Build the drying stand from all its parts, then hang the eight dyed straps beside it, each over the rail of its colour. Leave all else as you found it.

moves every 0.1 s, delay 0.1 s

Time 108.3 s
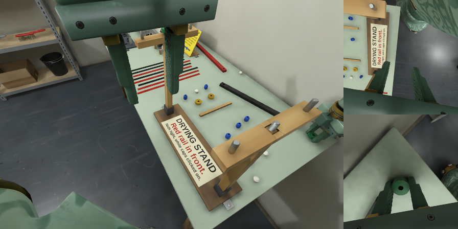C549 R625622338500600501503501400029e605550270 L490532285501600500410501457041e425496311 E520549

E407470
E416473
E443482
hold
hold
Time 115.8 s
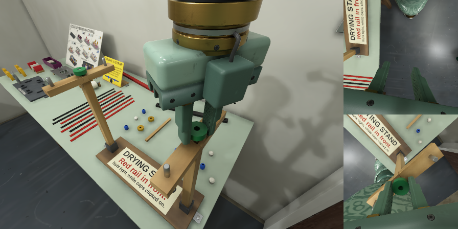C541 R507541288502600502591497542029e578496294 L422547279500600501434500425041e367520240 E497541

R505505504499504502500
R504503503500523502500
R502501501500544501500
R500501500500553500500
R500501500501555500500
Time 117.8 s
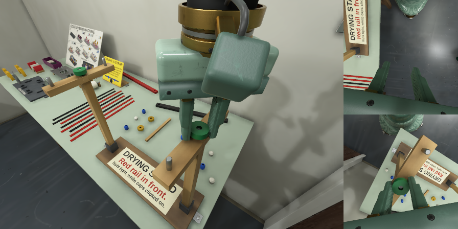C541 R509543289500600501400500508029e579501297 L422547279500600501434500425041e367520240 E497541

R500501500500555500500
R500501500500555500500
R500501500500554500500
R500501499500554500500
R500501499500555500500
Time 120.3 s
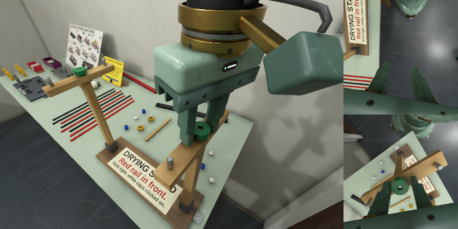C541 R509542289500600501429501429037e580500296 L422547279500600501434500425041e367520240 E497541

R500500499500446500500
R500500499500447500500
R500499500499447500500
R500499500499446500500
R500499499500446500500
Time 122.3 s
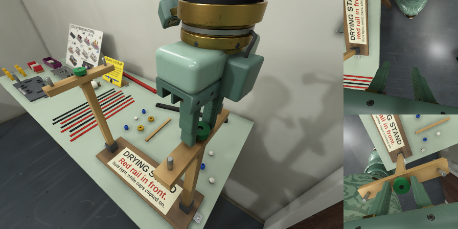C541 R509542289500600501570500571029e580497294 L422547279500600501434500425041e367520240 E497541

hold
hold
R500500500500504500500
R500500500500523500500
R500500500500543500500
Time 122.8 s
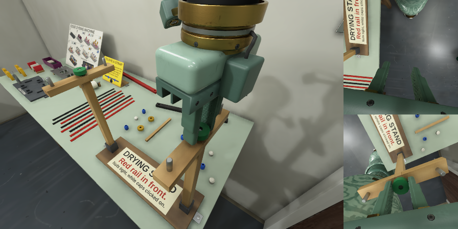C541 R509542289500600501580500560029e580497294 L422547279500600501434500425041e367520240 E497541

R500500499500552500500
R500500499501554500500
R501500499501554500500
R501500499500554500500
R500500500500554500500
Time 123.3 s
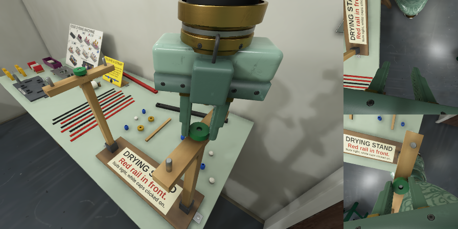C541 R509542289500600501593501464029e580498294 L422547279500600501434500425041e367520240 E497541

R500500500500554500500
R500500499500554500500
R500500499501554500500
R500500499501553500500
R500500500500553500500
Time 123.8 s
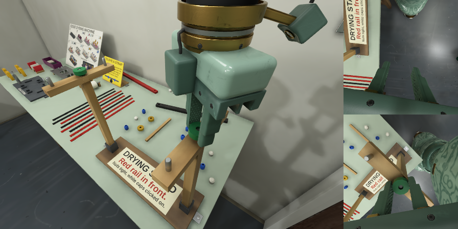C541 R509542289500600501518501402029e580498295 L422547279500600501434500425041e367520240 E497541

R500500500500554501500
R500500500501554500500
R500500499501554500500
R500500499500554500500
R501500500500554500500
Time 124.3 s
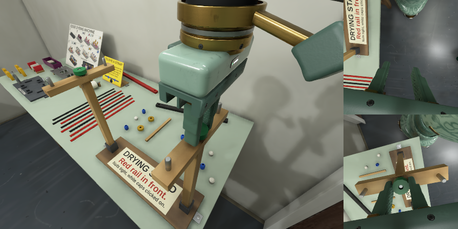C541 R509542289500600501425500434029e580499295 L422547279500600501434500425041e367520240 E497541

R501500500501554500500
R500500499501554500500
R500500499501554500500
R500500500500554500500
R500500500500554500500
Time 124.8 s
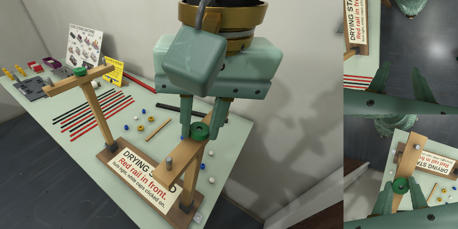C541 R509542289500600501405500530029e579501296 L422547279500600501434500425041e367520240 E497541

R500500500501554500500e498506504
R500500500501554500500
R500500500500554500500
R500500500500554501500
R500500499501554500500
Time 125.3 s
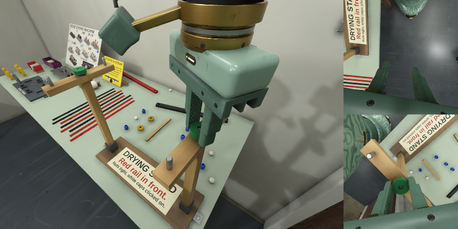C541 R509542289500600501476499597029e579503298 L422546279500600501434500425041e367519240 E497541

R500500499501550500510
R500500500500531500508
R500500500500511500500
hold
R500499499500496500500
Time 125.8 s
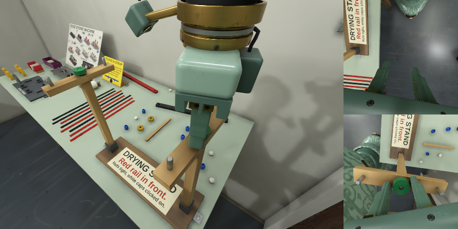C541 R509542289500600501525499597037e578504298 L422546279500600501434500425041e367519240 E497541

R501499499500477500500
R501500500500457500500
R500500500500448500500
R500499499500446500500
R500499499500446500500
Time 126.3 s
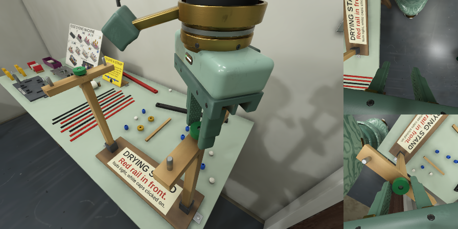C541 R509542289500600501452499588037e579502297 L422547279500600501434500425041e367519240 E497541

R500500500500446500500
R500500500500446500500
R500499499500446500500
R501499499500446500500
R501500499500447499500
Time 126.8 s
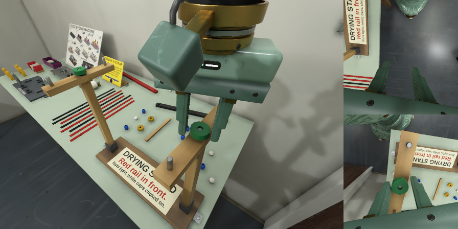C541 R509542289499600501400499504037e580501296 L422547279500600501434500425041e367519240 E497541

R500500500500447499500
R499499500500446500500
R500499499500446500500
R501500499500446500500
R500500500499446500500
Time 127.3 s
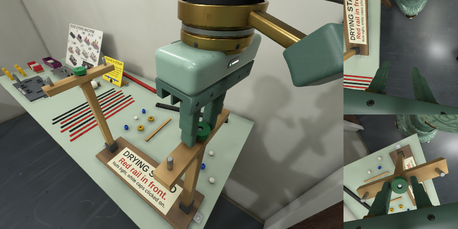C541 R509542289500600501444501417037e580499295 L422547279500600501434500425041e367519240 E497541

R500500500499446500500
R500500499500446500500
R500499499500447500500
R500499499500447500500
R500500500500446500500
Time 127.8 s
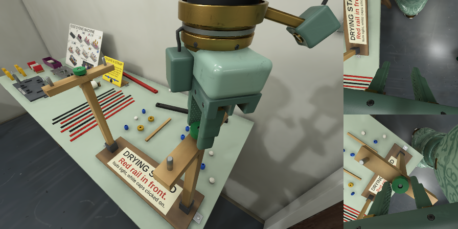C541 R509542289500600501542501409037e580498295 L422546279500600501434500425041e367519240 E497541

R501500500500446500500
R501499500500446499500
R500499499500446499500
R500500499500447500500
R500500500499447500500
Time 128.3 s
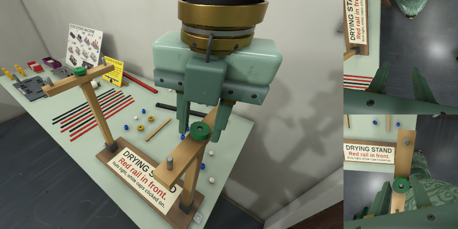C541 R509542289500600501599501489037e580498294 L422547279500600501434500425041e367519240 E497541

R500500500499446500500
R500499499500446500500
R500499499500450500500
R500500499500469500500
R500500500500489500500
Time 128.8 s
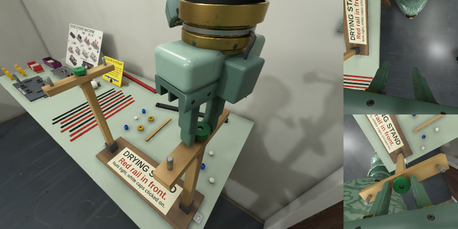C541 R509542289499600501572500569037e580498294 L422547279500600501434500425041e367519240 E497541

hold
hold
R500500499500501499464
hold
R500500499500500500500
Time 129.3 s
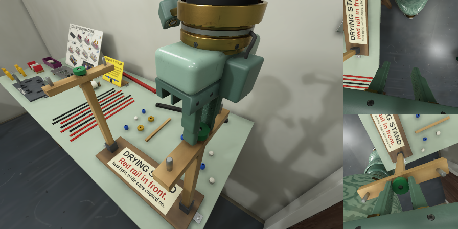C541 R509542289500600501571499570028e580497294 L422547279500600501434500425041e367519240 E497541

hold
R501500500500504500500
R501500500500523500500
R500500500500543500500
R500500499501552500500
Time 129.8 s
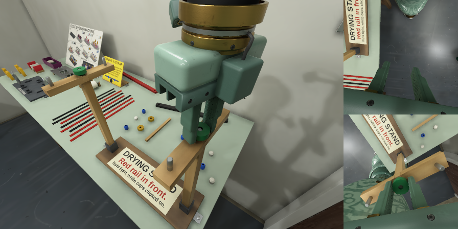C541 R509542289500600501591500543028e580498294 L422547279500600501434500425041e367519240 E497541

R500500499501553500500
R500500499500554500500
R500500500500554500500
R500500500500554500500
R500500499500554500500
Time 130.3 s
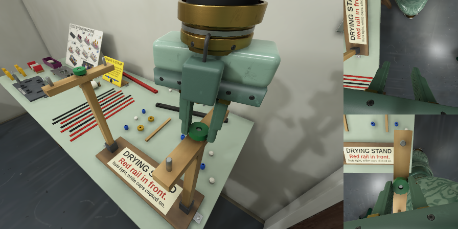C541 R509542289500600501584501445028e580498294 L422547279500600501434500425041e367519240 E497541

R501500499501554500500
R501500499501554500500
R500500500500554500500
R500500500500554500500
R500500499500554500500
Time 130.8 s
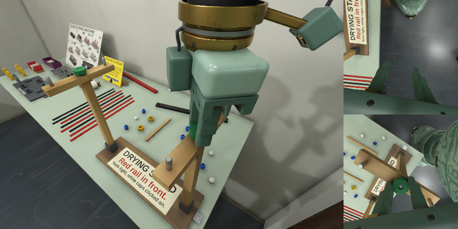C541 R509542289500600501496501400028e580499295 L422547279500600501434500425041e367519240 E497541

R500500499501554500500
R500500499501554500500
R500500500500553500500
R500500500500553500500
R500500500501554500500
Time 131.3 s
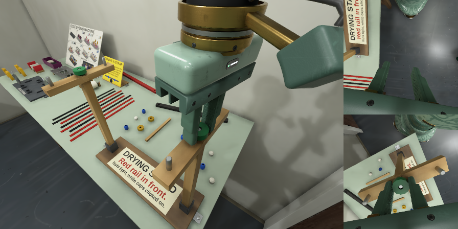C541 R509542289500600501413500451028e580500296 L422547279500600501434500425041e367519240 E497541

R500500499501554500500
R500500500500554500500
R500500500500554500500
R500500500501554500500
R500500499501554500500
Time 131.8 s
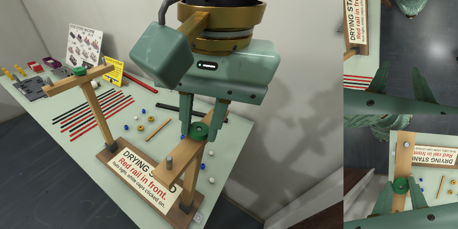C541 R509542289500600501413500549028e579501296 L422547279500600501434500425041e367519240 E497541

R501500499501554500500
R501500500501554500500
R500500500500554500500
R500499500500554500500
R500499500501550500510e498506504
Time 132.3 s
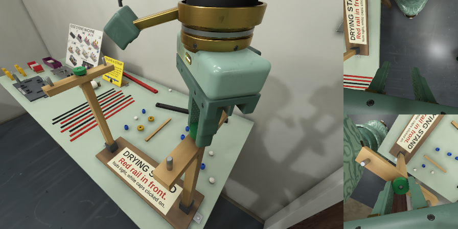C541 R509542289500600501497499600028e579503298 L422547279500600501434500425041e367519240 E497541

R500499499501531500509
R500499499500511500500
hold
R501500500500496500500
R501500500500477500500
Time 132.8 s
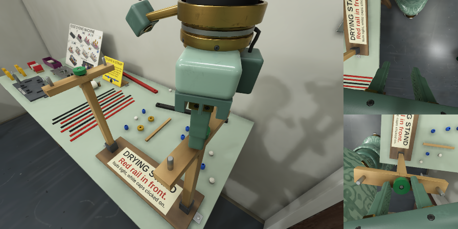C541 R509542289500600501523499597037e578504298 L422546279500600501434500425041e367519240 E497541

R500500499500456500500
R500500499500447500500
R500499499500446500500
R500499500500446500500
R500500500500446499500
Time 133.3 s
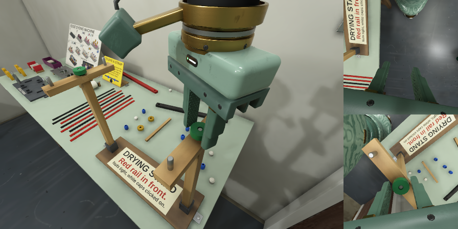C541 R509542289500600501435499576037e579502297 L422546279500600501434500425041e367519240 E497541

R500500499500446500500
R500499499500446500500
R501499500500446500500
R500500499500446500500
R500500499500446500500
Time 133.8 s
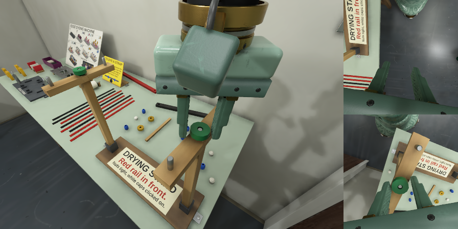C541 R509542289500600501401500484037e580500296 L422546279500600501434500425041e367519240 E497541

R500500500500446500500
R500499500500446500500
R500499499500446500500
R500500499500446499500
R501500500500446499500
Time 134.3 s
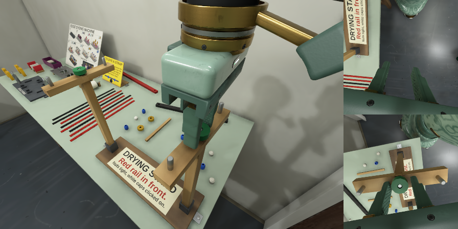C541 R509542289500600501463501407037e580499295 L422546279500600501434500425041e367519240 E497541

R500500500500446500500
R500499499499446500500
R500499499499446500500
R500500500500449500500
R501500500500469500500
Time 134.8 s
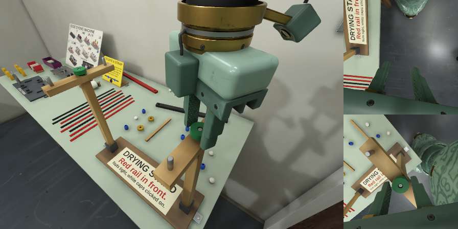C541 R509542289500600501559501420037e580498295 L422546279500600501434500425041e367519240 E497541

R501499499500490500500
R500499499
R500500500500500500500
R500500500
R500500499500500500463
R500499499
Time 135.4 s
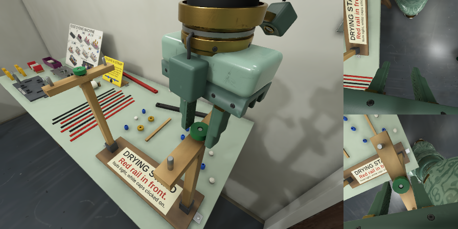C541 R509542289500600501567501425035e580498295 L422546279500600501434500425041e367519240 E497541

hold
hold
R500499500500504500500
R500499499500523500500
R500499499500543500500
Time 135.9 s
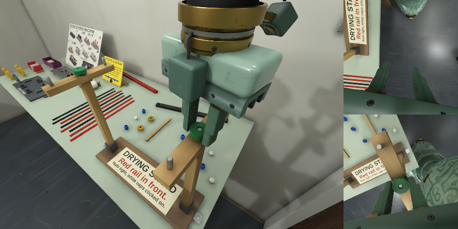C541 R509542289500600501561501421029e580498295 L422546279500600501434500425041e367519240 E497541

R500499499500552500500
R500499500500554500500
R500499499501554500500
R500499499501554500500
R500499499500554500500
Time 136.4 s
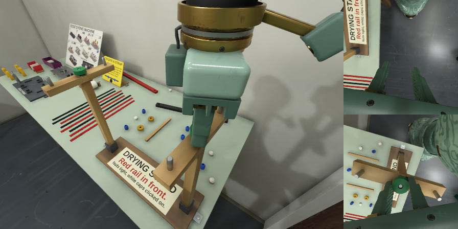C541 R509542289500600501468501405029e580499295 L422546279500600501434500425041e367519240 E497541

R500499500500554500500
R500499500501554500500
R501499499501554500500
R501499499501554500500
R500499500501554500500
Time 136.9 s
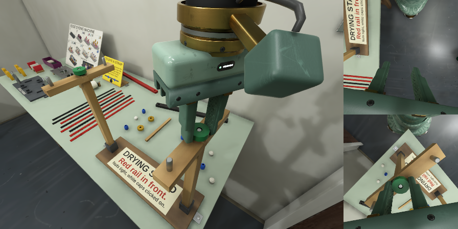C541 R509542289500600501402500479029e580500296 L422546279500600501434500425041e367519240 E497541

R500499500501554500500
R500499499501554500500
R500499499500555500500
R500499499500556501500
R500499500500556501500
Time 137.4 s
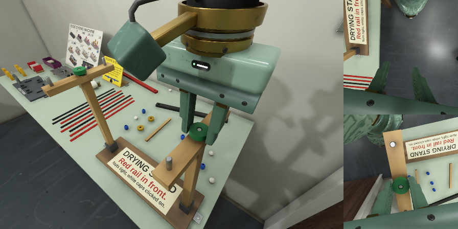C541 R509542289500600501430499572029e579501297 L422546279500600501434500425041e367519240 E497541

R500499500500556500500
R500500499500556500500e497507505
R500500499500552500500
R500500500500534500500
hold
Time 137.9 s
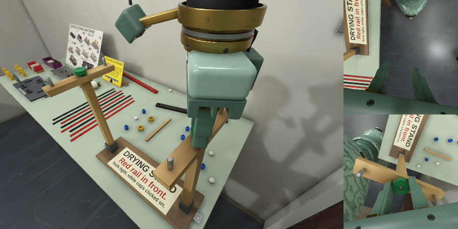C541 R509542289500600501518499598030e578504298 L422547279500600501434500425041e367520240 E497541

hold
hold
hold
R501500499500501500511
hold
hold
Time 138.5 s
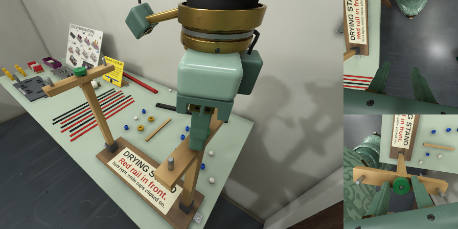C541 R509543289500600501524499597040e579504299 L422547279500600501434500425041e367520240 E497541

R500499500
R500498500 L500498499
R500490499 L500490500
R500481499 L500480500
R500473500 L500473500
R500470501 L500471499
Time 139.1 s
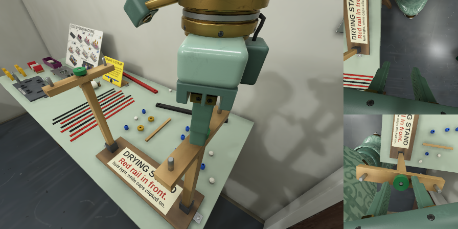C541 R509537289500600501524499597040e578500296 L422541279500600501434500425041e369516241 E497541

R499474500 L500474499
R500480499 L500480500
R500489499 L500489500
R500496499 L500496500
hold
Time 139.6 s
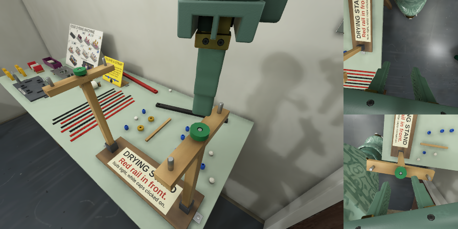C541 R509526289500600501524499597040e577494292 L422530279500600501434501425041e371510241 E497541

hold
L501499499
R501494498501500500500e501492496 L501494498501500500500e500493496
R501486498e502482492 L500486498e501484493
R500480498e502477490 L500480497e502478493
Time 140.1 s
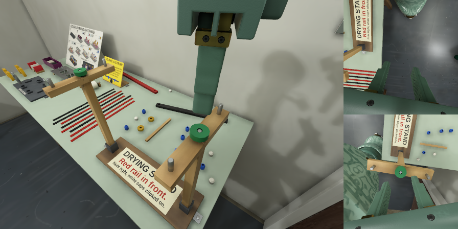C541 R509526289500600501524499597040e578493291 L422530280500600501434501425041e371510241 E497541

R500482499e501479492 L500482498e502479496
R500489501e501486495 L500489502e502486498
R500497502499501500500e501495498 L500497503
hold
R500499501500500500500 L500499500500500500500
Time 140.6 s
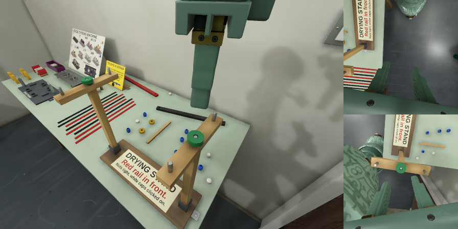C541 R508527292500600501525500597040e578492292 L422531283500600501434501425041e371509242 E497541

R500499499
hold
B500501499
B500504494
B501509486
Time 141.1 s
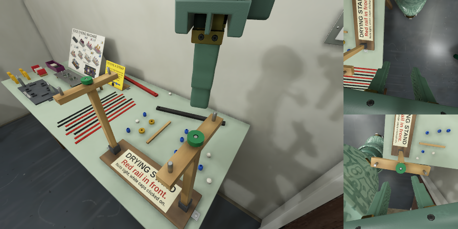C541 R508527292500600501524499597040e577492292 L422531283500600501434501425041e371509242 E497541

B501515477
B501520468
B502525460
B503530454
B503535447
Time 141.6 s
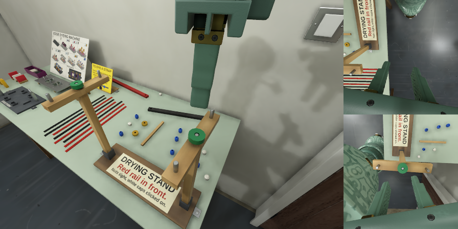C541 R508526292500600501524499597040e577492292 L422531283500600501434501425041e371509242 E497541

B504538441
B504542435
B505545430
B506547426
B506549423
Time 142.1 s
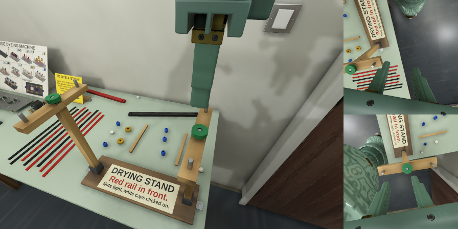C541 R508526292500600501524499597040e578492292 L422531283500600501434501425041e371509242 E497541

B506551421
B506552419
B506552419
B506552419
B506551421
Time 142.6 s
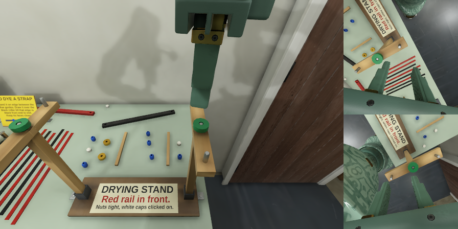C541 R508526292500600501524499597040e578492292 L422531283500600501434501425041e371509242 E497541

B506550423
B506548426
B505545430
B504541435
B504538440
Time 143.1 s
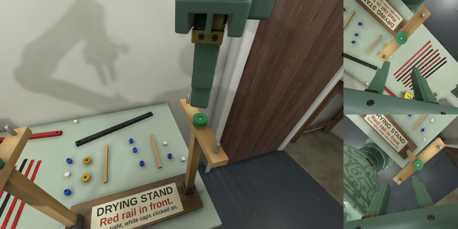C541 R508526292500600501524499597040e578492292 L422531283500600501434501425041e372509242 E497541

B503535446
B503531453
B502525460
B502520468
B501515476
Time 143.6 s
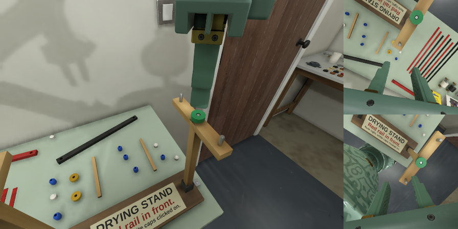C541 R508526292500600501524499597040e578492292 L422531283500600501434501425041e372509242 E497541

B501510485
B500505493
hold
hold
hold
